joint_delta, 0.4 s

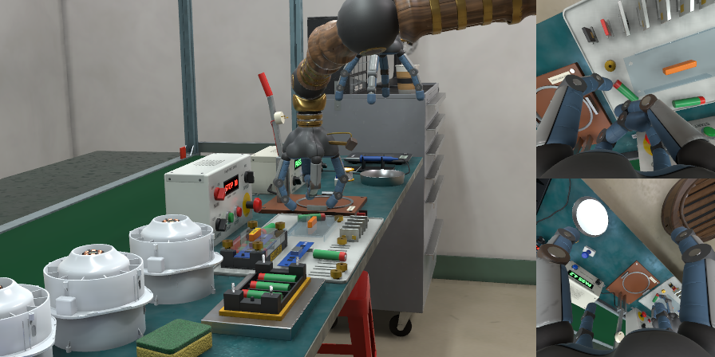R joints 64 89 -84 113 91 -96 -42, 621 -349 275, 0 0 -100, 0 100 0, 195, tips 0 -110 179, 109 0 179, 0 109 179, -109 0 179. L joints 20 83 -105 83 85 -74 4, 718 5 52, 0 0 -100, -47 88 0, 0, tips 0 -14 159, 45 0 179, 0 25 112, -45 0 179. Torso joints 291. Base. Camera 272 1627 426, 32 -93 -18, -95 -32 -3

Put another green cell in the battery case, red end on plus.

Rt500500500m500500500 L498489495492491506498500t500497496i500500500m500501502r500500500 B500500500
